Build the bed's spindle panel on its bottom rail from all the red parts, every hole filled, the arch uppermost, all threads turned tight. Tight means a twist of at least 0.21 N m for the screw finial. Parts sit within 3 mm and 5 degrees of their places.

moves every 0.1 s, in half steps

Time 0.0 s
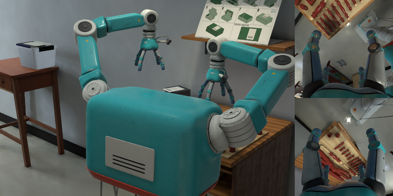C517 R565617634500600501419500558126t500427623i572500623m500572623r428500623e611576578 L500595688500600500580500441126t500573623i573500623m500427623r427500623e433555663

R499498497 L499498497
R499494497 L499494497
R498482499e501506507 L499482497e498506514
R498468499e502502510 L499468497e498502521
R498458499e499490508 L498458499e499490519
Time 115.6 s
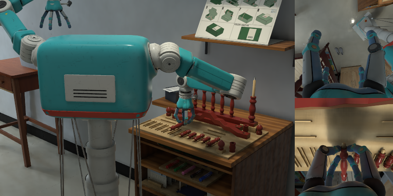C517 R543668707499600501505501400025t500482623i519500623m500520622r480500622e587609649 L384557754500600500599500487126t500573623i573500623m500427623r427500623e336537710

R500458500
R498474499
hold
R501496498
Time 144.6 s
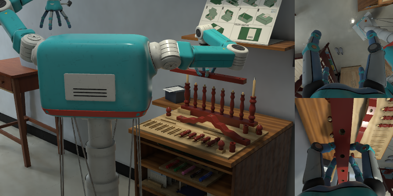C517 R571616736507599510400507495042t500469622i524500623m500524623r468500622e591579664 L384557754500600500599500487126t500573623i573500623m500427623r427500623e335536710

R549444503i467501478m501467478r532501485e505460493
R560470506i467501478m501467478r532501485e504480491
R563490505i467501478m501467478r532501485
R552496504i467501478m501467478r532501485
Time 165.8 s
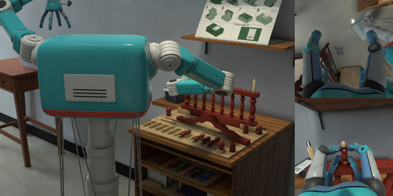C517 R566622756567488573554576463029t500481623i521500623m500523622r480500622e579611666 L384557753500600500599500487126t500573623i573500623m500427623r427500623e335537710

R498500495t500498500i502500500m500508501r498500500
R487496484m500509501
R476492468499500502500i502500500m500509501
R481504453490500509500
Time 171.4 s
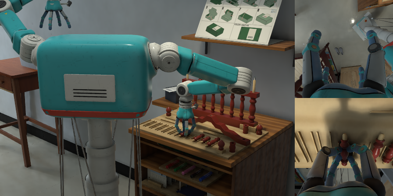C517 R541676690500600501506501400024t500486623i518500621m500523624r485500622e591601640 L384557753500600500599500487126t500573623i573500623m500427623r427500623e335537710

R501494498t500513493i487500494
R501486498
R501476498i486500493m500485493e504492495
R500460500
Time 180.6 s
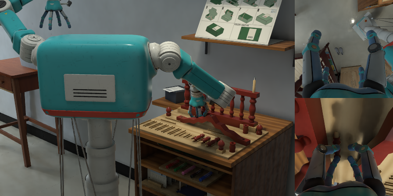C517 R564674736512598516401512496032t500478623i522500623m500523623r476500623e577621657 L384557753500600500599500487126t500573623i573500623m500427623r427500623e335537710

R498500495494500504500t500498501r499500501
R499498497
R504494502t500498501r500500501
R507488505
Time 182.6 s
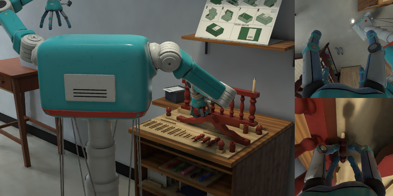C517 R568674740523593528403525497033t500477624i522500623m500523623r477500623e577621655 L384557754500600500599500487126t500573623i573500623m500427623r427500623e335537710

R500508500
R497504497497500503500
R496500494490500509500
R494500493486500514500
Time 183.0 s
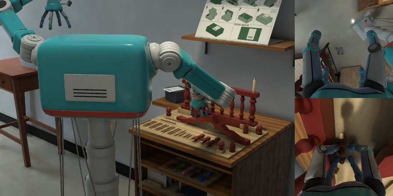C517 R568675740521594525403523496033t500477623i522500623m500523623r477500623e577621656 L384557753500600500599500487126t500573623i573500623m500427623r427500623e335537710

R493502491482500516500
R493506491479500519500
R495500496480500516500
R495500496484500513500
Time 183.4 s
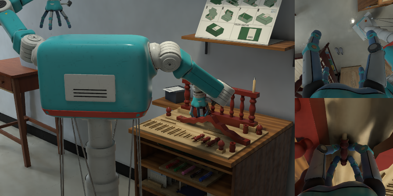C517 R566676738508599510401509493033t500477623i522500623m500523623r477500623e576620660 L384557754500600500599500487126t500573623i573500623m500427623r427500623e335537710

R498500495490500509500
hold
hold
hold
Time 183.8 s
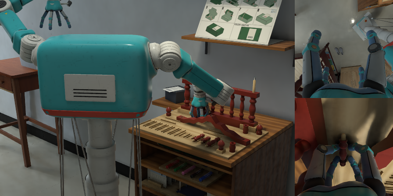C517 R566677737505600507400506493033t500477623i522500623m500523623r477500623e576620662 L384557753500600500599500487126t500573623i573500623m500427623r427500623e335537710

Rt500506500i495500500m500495500r504500500
hold
Rt500506500i495500500m500495500r505500500
Rt500506500i494500500m500494500r505500501
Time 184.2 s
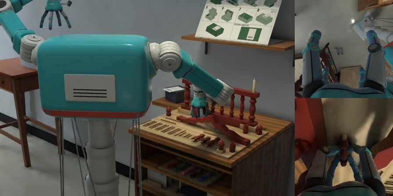C517 R566676737505600507400506493024t500482624i519500624m500519624r480500623e576620662 L384557754500600500599500487126t500573623i573500623m500427623r427500623e335537710

Rt500501499i499500499m500494499r505500500
Rt500505497i494500497m500494497r505500497
Rt500510495i486500493m500487493r512500493
Rt500515492i480500489m500481489r518500489
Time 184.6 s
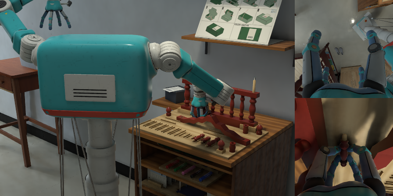C517 R566676737505600507400506493020t500483623i517500623m500517623r482500623e576620662 L384557754500600500599500487126t500573623i573500623m500427623r427500623e335537710

R500494500i480500489m500481489r518500490
R500492500i481500490
R501486498m500482490
R499478497
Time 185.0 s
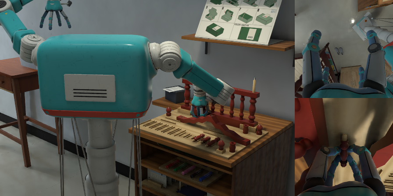C517 R566675737505600507400506493019t500484623i516500622m500516622r483500622e576619662 L384557754500600500599500487126t500573623i573500623m500427623r427500623e335537710

R499468497
R499454497
R499448497
R497452497
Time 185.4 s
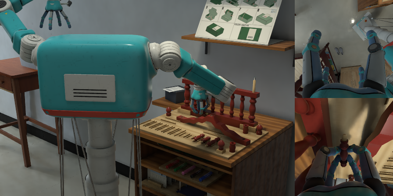C517 R566666737505600508400506493019t500484623i516500622m500516622r483500622e578616662 L384557754500600500599500487126t500573623i573500623m500427623r427500623e335537710

R499466497
R499484497
hold
hold
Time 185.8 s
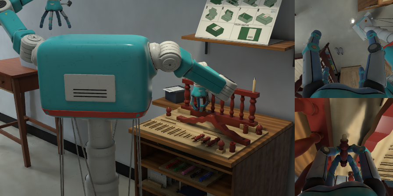C517 R566663737505600508400506493019t500484623i516500622m500516622r483500622e579615662 L384557754500600500599500487126t500573623i573500623m500427623r427500623e335537710

R504484495500496494500
R510470491501490487500e507492499
R517458490500486478500
R521450487500484474500
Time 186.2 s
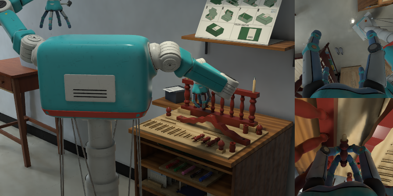C517 R568658735514599508402515487019t500484623i516500622m500516622r483500622e581613661 L384557754500600500599500487126t500573623i573500623m500427623r427500623e335537710

R523442486501480472500
R524442484500478470500
R524442484500480470500
R523442486500480470500
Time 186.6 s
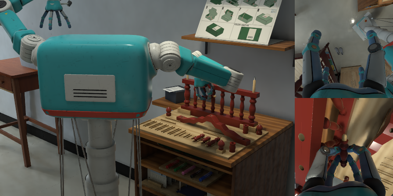C517 R574644732536592513412538471019t500484623i516500622m500516622r483500622e585605660 L384557754500600500599500487126t500573623i573500623m500427623r427500623e336537710

R522444488500480470500
R521448491500478470500
R519452495502478470500
R519454497502480470500
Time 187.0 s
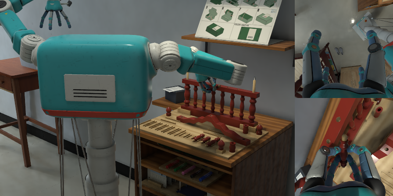C517 R579633731554582521429557459019t500484623i516500622m500516622r483500622e589597659 L384557754500600500599500487126t500573623i573500623m500427623r427500623e336537710

R515456500500480470500
R514456504500480470500
R514460504500480470500
R513462505502480470500
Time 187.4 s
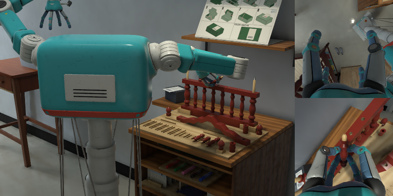C517 R583624732568568529451571450019t500484623i516500622m500516622r483500622e591591659 L384557754500600500599500487126t500573623i573500623m500427623r427500623e336537710

R510464506502478470500
R508466508500478470500
R506470511500480470500
R504472512502480470500
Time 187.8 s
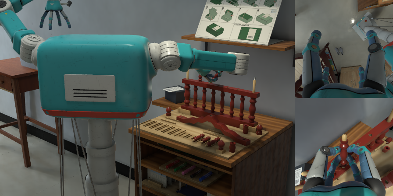C517 R584617735576551541477580444019t500484623i516500622m500516622r483500622e592587658 L384557754500600500599500487126t500573623i573500623m500427623r427500623e336537710

R502474512502478470500
R497478512500478470500
R496482516500480470500
R493486517502480470500
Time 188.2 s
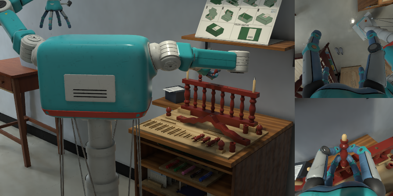C517 R584613738578533553504582443019t500484623i516500622m500516622r483500622e592585658 L384557753500600500599500487126t500573623i573500623m500427623r427500623e336537710

R490490518502478470500
R490492518502478470500
R488498519502480470500
R485506520500480470500
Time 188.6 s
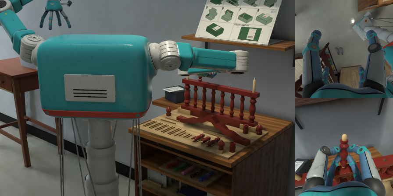C517 R582612742575518564528579446019t500484623i516500622m500516622r483500622e592586658 L384557753500600500599500487126t500573623i573500623m500427623r427500623e336537710

R483514519499480471500
R484516517500482474500i482499491r517499491
R486514514501486481500
R492508510501490487500i482499491r518499491
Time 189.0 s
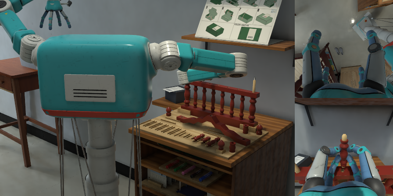C517 R578615747568503573550571451019t500484623i516500622m500516622r483500622e591589659 L384557754500600500599500487126t500573623i573500623m500427623r427500623e336537710

R496504505500494494500i482499491r518499491
R498500499i482499491r517499491
Ri482499491r517499491
R499496497500500500500i482499491r517499491
R501498498i482499491r517499491
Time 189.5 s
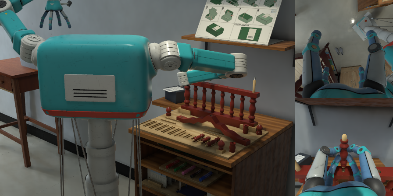C517 R578616747567502575552570452019t500484623i516500623m500516622r483500622e591590659 L384557754500600500599500487126t500573623i573500623m500427623r427500623e336537710

R501502498i482499491r517499491
R500506500i482499491r517499491
R500508500501500498500i482499491r518499491
R499508497i482499491r518499491
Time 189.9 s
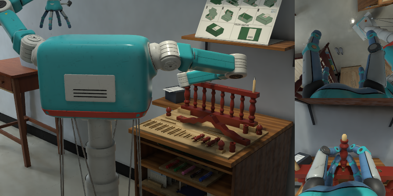C517 R578617748567502575552570452019t500484623i516500623m500516622r483500622e591591660 L384557753500600500599500487126t500573623i573500623m500427623r427500623e336537710

R499508497i482499491r517499491
R501508498i482499491r517499491
R501508498i482498491r517499491
R501508498i482498491r518498491
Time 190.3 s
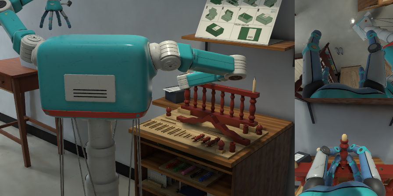C517 R578619747567501575553570452019t500484623i516500623m500516622r483500622e590592660 L384557754500600500599500487126t500573623i573500623m500427623r427500623e336537710

R498510499i482498491r518498491
R498510499i482498491r518498491
R501510498i482498491r517498491
R501508498i482498491r517498491
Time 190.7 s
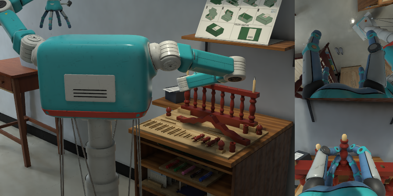C517 R578622748567501575553570452019t500484623i516500623m500516622r483500622e590594660 L384557754500600500599500487126t500573623i573500623m500427623r427500623e336537710

Ri482498491r518498491
Ri482498491r517498491
Ri482498491r517498491
Ri482498491r517498491
Rt500510495i486499493m500486493r513499493
Rt500504498i495500498m500495498r505500498
Rt500499500i501500500m500501500r499500500
Rt500498500i502500500m500502500r498500500
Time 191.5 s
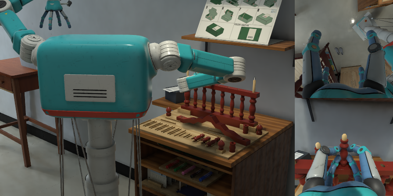C517 R578623748567501575553570452021t500483623i518500623m500517623r482500622e590594660 L384557753500600500599500487126t500573623i573500623m500427623r427500623e336537710

Rt500497500i503500500m500503500r497500500
Rt500496500i503500500m500504500r496500500
Rt500493500i506500500m500506500r493500500
Rt500495500i505500500r495500501
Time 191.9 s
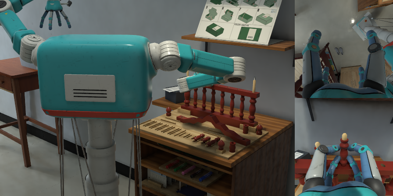C517 R578623748567501575553570452030t500478623i521500623m500521623r478500622e590594660 L384557754500600500599500487126t500573623i573500623m500427623r427500623e336537710

Rr497500501
hold
hold
hold
R485496483t500501500i499500500r501500500
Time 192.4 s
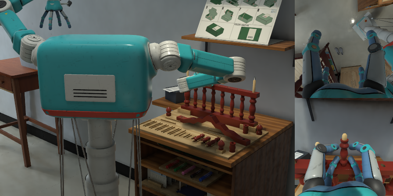C517 R578623748567501575553570452036t500475623i525500623m500525623r475500623e590594660 L384557754500600500599500487126t500573623i573500623m500427623r427500623e336537710

R473496465499500502500m500499500
R470504446492500508500
R477512436483500515500
R489522439476500520500
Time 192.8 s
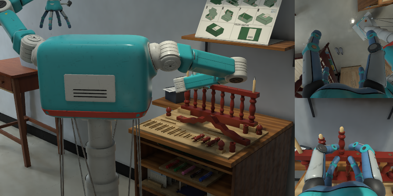C517 R573624739566507575550570449035t500476623i524500623m500524623r476500623e591594656 L384557754500600500599500487126t500573623i573500623m500427623r427500623e336537710

R501528446475502524500
R505530452472502525500
R507530451471502527500
R509530452471500527500
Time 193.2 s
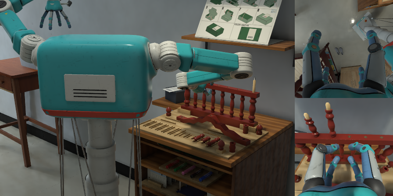C517 R573632727562537569536566433035t500476623i524500623m500524623r476500623e594586649 L384557754500600500599500487126t500573623i573500623m500427623r427500623e336537710

R513530453472500525500
R515530454472500525500
R519530454472500525500
R522530453472502525500
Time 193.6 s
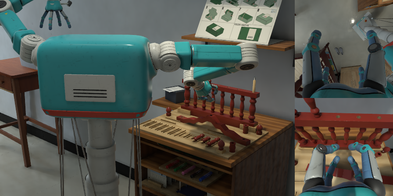C517 R576640717552561559525556421035t500476623i524500623m500524623r476500623e596575641 L384557754500600500599500487126t500573623i573500623m500427623r427500623e336537710

R524530454471502527500
R524530454471500527500
R523530451472500525500
R517532444472500525500
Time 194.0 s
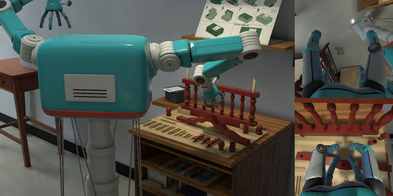C517 R580647708541579546516543411035t500476623i524500623m500524623r476500623e596563635 L384557753500600500599500487126t500573623i573500623m500427623r427500623e336537710

R509532437472500525500
R496532427472500525500
R485534416472500525500
R476534408472502525500
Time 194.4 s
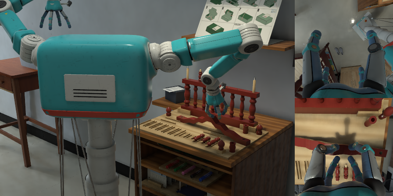C517 R579656690522594525509524403035t500476623i524500623m500524623r476500623e594556631 L384557753500600500599500487126t500573623i573500623m500427623r427500623e336537710

R471534403473502523500
R469534407476500522500
R471532414478500521500
R476524432482500516500
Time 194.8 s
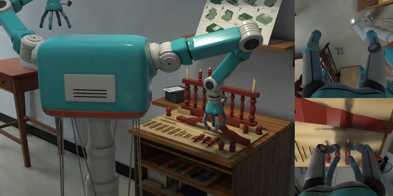C517 R573663672507599509506509401035t500476623i524500623m500524623r476500623e593554628 L384557753500600500599500487126t500573623i573500623m500427623r427500623e336537710

R482516449486500512500
R490508472492500508500
hold
hold
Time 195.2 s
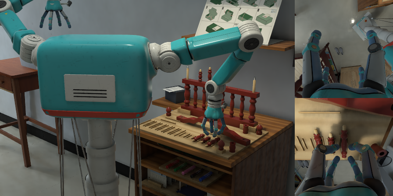C517 R570667663499600501505501400035t500476623i524500623m500524623r476500623e593554628 L384557753500600500599500487126t500573623i573500623m500427623r427500623e336537710

hold
R502514501
R502530501498500499500
R503534499
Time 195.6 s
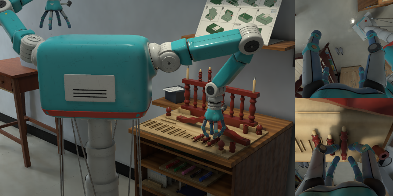C517 R570670663500600501505501400035t500476623i524500623m500524623r476500623e594557628 L384557753500600500599500487126t500573623i573500623m500427623r427500623e336537710

R501530498
R500526500
R498520499
R501510498
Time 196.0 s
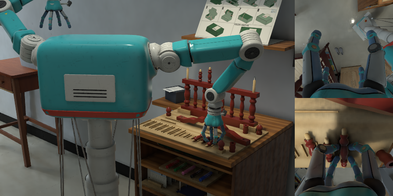C517 R570676664500600500505500400035t500476623i524500623m500524623r476500623e596563629 L384557753500600500599500487126t500573623i573500623m500427623r427500623e336537710

R501502498
hold
Rt500499500r499500500
Rt500503500i496500500m500497500r503500500
Rt500504500i495500500m500496500r504500500
Rm500496500
Rt500504500i500500499m500501500r504500500
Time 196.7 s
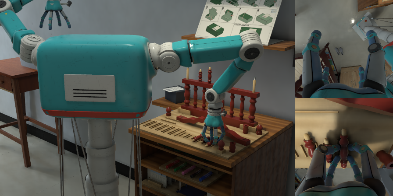C517 R570676664500600501505501400030t500479623i522500624m500522623r479500623e595563629 L384557753500600500599500487126t500573623i573500623m500427623r427500623e335537710

Rt500504500i501500499r504500500
Rt500504500r504500500
R499502497t500504500r504500500
Rt500501500m500499500r501500500
Rt500504498i492500498m500492497r507500497
Rt500509495i485500494m500484493r514500493
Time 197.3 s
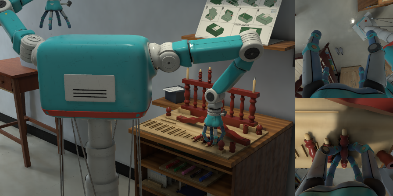C517 R570676664500600501505501400028t500483623i522500623m500523623r482500623e596563629 L384557753500600500599500487126t500573623i573500623m500427623r427500623e335537710

Rt500513493i481500491m500479490r519500490
R501498498i485500493r517500491
R501492498i486500493m500486493
R501484498m500487494r517500491
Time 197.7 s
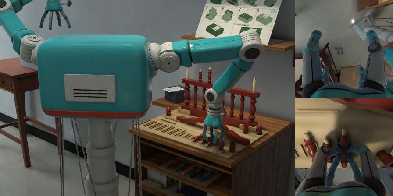C517 R570676664500600500505500400021t500484622i518500621m500518621r484500622e595563629 L384557754500600500599500487126t500573623i573500623m500427623r427500623e336537710

R500474500
R500460500
R500450500
R500450500t500508496i489499495m500489496r513499493
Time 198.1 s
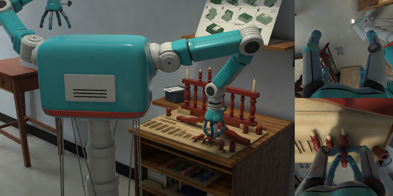C517 R570669663500600500505500400020t500485621i518500621m500518621r485500622e594556628 L384557753500600500599500487126t500573623i573500623m500427623r427500623e336537710

R500458500t500506497i492499496m500492497r510499495
R501474498i491499496r510499495
Ri491499496r510499495
Ri491499496r510499495
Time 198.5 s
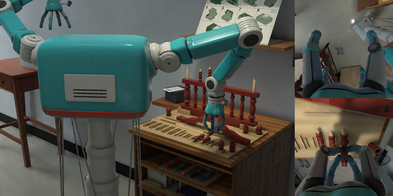C517 R570663663500600500505500400020t500485621i518500621m500519622r485500622e592550627 L384557753500600500599500487126t500573623i573500623m500427623r427500623e336537710

Ri491499496r510499495
R499496502501500498500i491498496r510498495
R505486515507500494500i491498496r510498495
R510474532513500490500i491498496r510498495
R517460553520500484500i491498495m499492496r510498495
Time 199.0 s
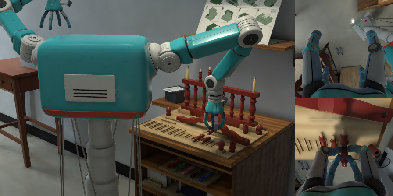C517 R572660667504600505505505400020t500485621i518500621m500519622r485500622e592549627 L384557753500600500599500487126t500573623i573500623m500427623r427500623e336537710

R522450568524500478500i491498496r510498495
R526444574528500475500i491498496m499492497r510498495
R527442576528500475500i491498496m499492497r510498495
R525444575528500475500i491498496m499492497r510498495
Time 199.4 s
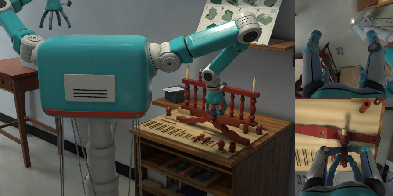C517 R577649683521595524508523403019t500486621i517500621m500519622r485500622e591546626 L384557753500600500599500487126t500573623i573500623m500427623r427500623e336537710

R523446575530500476500m500490495
R520448571530500476500
R519448569529500473500
R517450568529500473500
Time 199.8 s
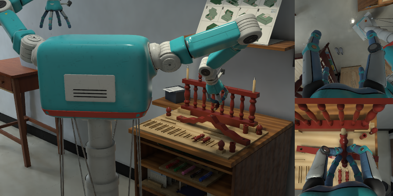C517 R582637699538582543514541410019t500486621i517500621m500519622r485500622e592548628 L384557753500600500599500487126t500573623i573500623m500427623r427500623e336537710

R518452566530500476500
R516454565530500476500
R513456562530500476500
R510458558529500473500
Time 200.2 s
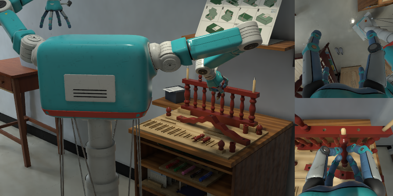C517 R586628712550565557521555419019t500486621i517500621m500519622r485500622e594555632 L384557753500600500599500487126t500573623i573500623m500427623r427500623e336537710

R509460556529500473500
R506462554530500476500e508544532
R503464551530500476500
R500468548529500473500
